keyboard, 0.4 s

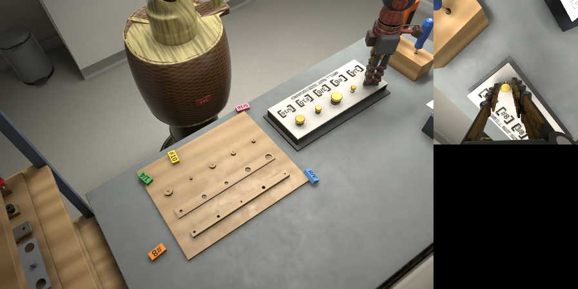R 412 820 817, 0 100 0, -7 0 -100, 31. Base. Camera 891, -8 81 58, 100 9 0

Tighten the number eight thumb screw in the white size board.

> d1 r3
